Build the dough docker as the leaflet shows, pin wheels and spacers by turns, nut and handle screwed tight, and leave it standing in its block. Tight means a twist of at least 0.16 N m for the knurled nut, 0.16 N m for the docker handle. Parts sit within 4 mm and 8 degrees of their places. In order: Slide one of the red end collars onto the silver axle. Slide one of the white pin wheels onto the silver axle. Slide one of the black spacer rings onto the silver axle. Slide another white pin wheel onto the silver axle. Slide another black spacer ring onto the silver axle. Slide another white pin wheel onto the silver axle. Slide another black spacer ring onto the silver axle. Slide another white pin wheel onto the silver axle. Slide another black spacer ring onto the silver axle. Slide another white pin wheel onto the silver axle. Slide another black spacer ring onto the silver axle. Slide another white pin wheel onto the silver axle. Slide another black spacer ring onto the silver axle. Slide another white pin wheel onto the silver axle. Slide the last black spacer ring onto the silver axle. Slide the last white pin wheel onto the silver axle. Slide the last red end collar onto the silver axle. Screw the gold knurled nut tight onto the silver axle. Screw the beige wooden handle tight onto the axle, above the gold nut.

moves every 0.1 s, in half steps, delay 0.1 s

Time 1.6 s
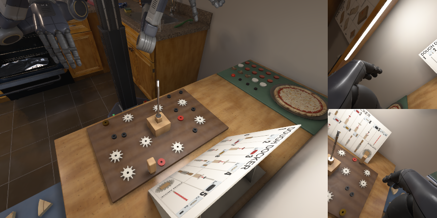C547 R427558363500600500554500416096t515488623i521606624m504606625r487607622l472604602e349550398 L541538424553577465454561564096t515512623i521394624m504394625r487393622l472396602e477584454

L489470500490516472500e583542545
L484476496490518476500e580534546
L483482493492520484500e578524547
L486486492493520491500e578514547
L490490492493518495500e579506550
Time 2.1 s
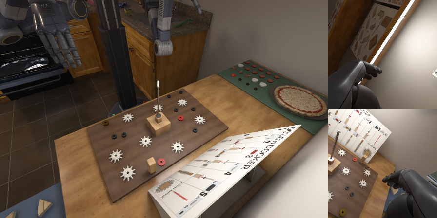C547 R427557363500600500554500416096t515488623i521606624m504606625r487607622l472604602e349550398 L538530422564558449481575563096t515512623i521394624m504394625r487393622l472396602e500595466

L497494492496516498500e579498550
L500500494499514502500e577492554
L503510497502512505500e573488558
L509522499507512509500e568488565
L512532503510510513500e563486572
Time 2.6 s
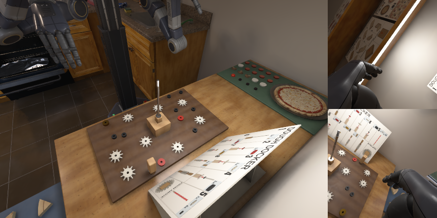C547 R427558363500600500554500416096t515488623i521606624m504606625r487607622l472604602e349550398 L537529419556557440490577564096t515512623i521394624m504394625r487393622l472396602e521594481

L512544507512508518500e555486577
L515554511513506521500e547488580
L519560517515502521500e540486581
L521564524518500525500e534484581
L521568528518498529500e527484582
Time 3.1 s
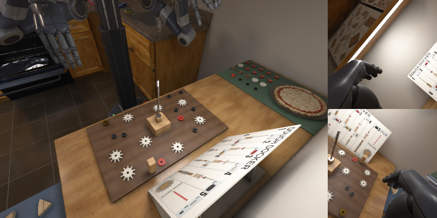C547 R427558363500600500554500416096t515488623i521606624m504606625r487607622l472604602e349550398 L541544421542572445482566573096t515512623i521394624m504394625r487393622l472396602e536590502

L521570533517496531500e519488579
L519568538516494530500e513488579
L517566542516492530500e508486575
L515564543516490530500e503486571
L513560542513490531500e497486564
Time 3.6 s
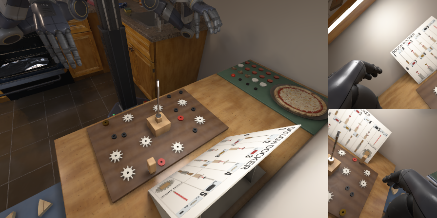C547 R427557363500600500554500416096t515488623i521606624m504606625r487607622l472604602e349550398 L545562429523588458465548580096t515512623i521394624m504394625r487393622l472396602e541586524

L510554543512488529500e495488559
L507550542511488526500e493488553
L506544539509490525500e490492546
L505536535508490523500e491492537
L502530531508490518500e493490532
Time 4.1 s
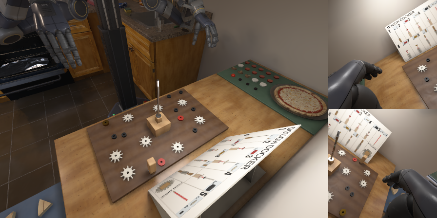C547 R427557363500600500554500416096t515488623i521606624m504606625r487607622l472604602e349550398 L547579442499596471444524580096t515512623i521394624m504394625r487393622l472396602e538584541

L500524526507492516500e495490528
L499518519504494512500e494494519
L498512514503496508500e497496514
L498506510502498505500e500498506
L500502504e502500501
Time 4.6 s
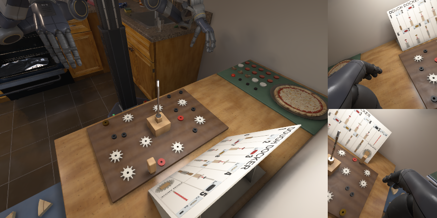C547 R427557363500600500554500416096t515488623i521606624m504606625r487607622l472604602e349550398 L547586448487596475436512576096t515512623i521394624m504394625r487393622l472396602e536582548

Le501500498
hold
hold
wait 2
L497498503
hold
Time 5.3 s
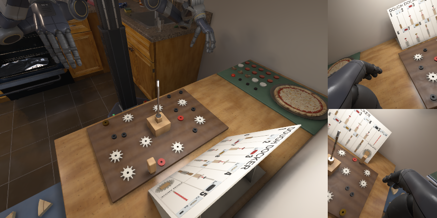C547 R427557363500600500554500416096t515488623i521606624m504606625r487607622l472604602e349550398 L547586448486596475436511576096t515512623i521394624m504394625r487393622l472396602e536582548

hold
L499498502
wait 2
R493504506502500496500 L498494506
R488510513506500492500 L495486511498502504500
R479520519508500486500 L494478519499506508500
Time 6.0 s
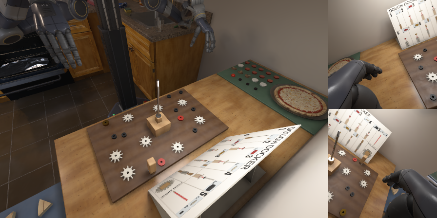C547 R427558364500600500554500416096t515488623i521606624m504606625r487607622l472604602e348551399 L547586449486596475436511576096t515512623i521394624m504394625r487393622l472396602e536582548

R472528525513500479500 L494470526500508511500
R465534533517500475500 L492462529501508513500
R461538536518500473500 L491458531500510515500
R465536533517500475500 L490462530499510513500
R471530529515500478500 L493468527500510511500e504482510
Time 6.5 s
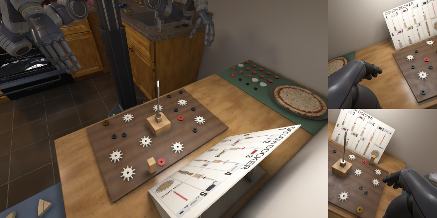C547 R420566371521597513554500416096t515488623i521606624m504606625r487607622l472604602e341569409 L545577455474594476441504581096t515512623i521394624m504394625r487393622l472396602e537578551

R478522521511500483500 L496476520501506509500e504484510
R488514513506500490500 L497484512500504506500
R495506507 L498494506
hold
L499500502
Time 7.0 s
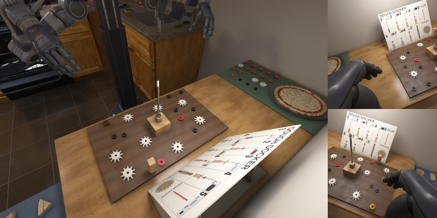C547 R415571376534592522554500416096t515488623i521606624m504606625r487607622l472604602e339581419 L544571460467592478445501584096t515512623i521394624m504394625r487393622l472396602e538576553

hold
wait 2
R497498503
Re494496504
hold
hold
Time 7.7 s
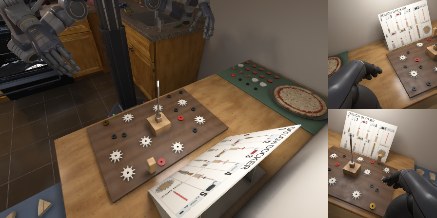C547 R415571377534592522554500416096t515488623i521606624m504606625r487607622l472604602e338580419 L544571460466591478445501584096t515512623i521394624m504394625r487393622l472396602e538576553

hold
B503498500
B513493501
B526485501
B537478501
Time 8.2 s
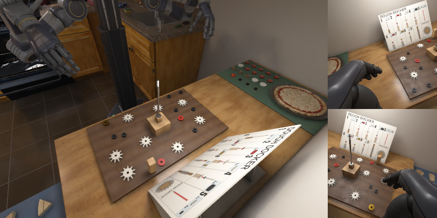C547 R416570374534592521554499416096t515488623i521606624m504606625r487607622l472604602e338580416 L544571458467591477445501584096t515512623i521394624m504394625r487393622l472396602e538576550

R499508487503500499500 L498502484502500501500 B545474502
R498506490 L498500490 B549473502
B547473502
R500496506 B541476502
B531482501
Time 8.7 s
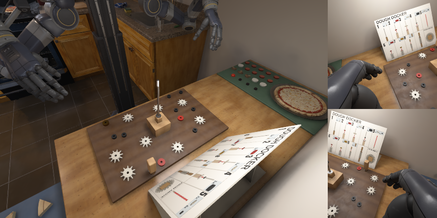C547 R418572342534591523555500416096t515488623i521606624m504606625r487607622l472604602e340580388 L546572427466591478445500583096t515512623i521394624m504394625r487393622l472396602e539575523

B519489501
hold
hold
hold
hold
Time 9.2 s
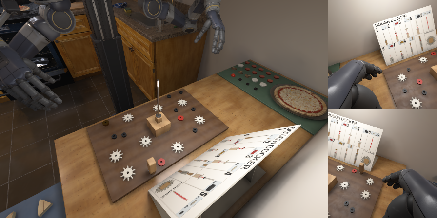C547 R418571336534591522555500417096t515488623i521606624m504606625r487607622l472604602e341580378 L546571421467591477444501583096t515512623i521394624m504394625r487393622l472396602e539576513

hold
hold
hold
hold
hold
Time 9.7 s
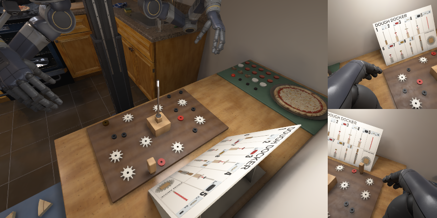C547 R419572335534591522555500417096t515488623i521606624m504606625r487607622l472604602e341580377 L546571420466591477444500583096t515512623i521394624m504394625r487393622l472396602e539575513

hold
hold
Li499500500m500510500r500504501
Li497500500m500534493r500524499l501512505
Li495500500m501555471r501558481l504543504
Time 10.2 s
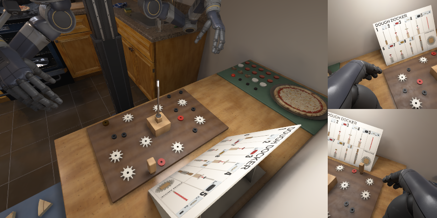C547 R419571336534591522555500417096t515488623i521606624m504606625r487607622l472604602e341580377 L546571420466591477444500583096t515512623i521394624m504396625r488394622l472396602e539575513

Li495500500m502549457r502560455l507563481
Lm502527461r503539450l506550456
Ll503523457
Lm500502493r501501488l500502475
Lm500501495r500500496l500500494
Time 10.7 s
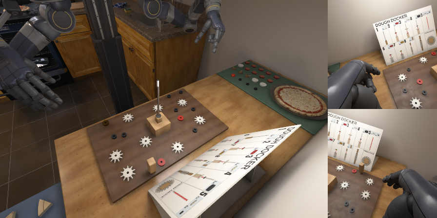C547 R419571336534591522555500417096t515488623i521606624m504606625r487607622l472604602e341580377 L546571420466591477444500583072t515512623i515395624m506456579r490461571l479462565e539575513

Lm500500496r500499496l500499496
hold
Ll501500499
L498500499t500495502i500510502l501500500
L498506490t500488501i500517498
L498512475500502500500t500489501i500516497
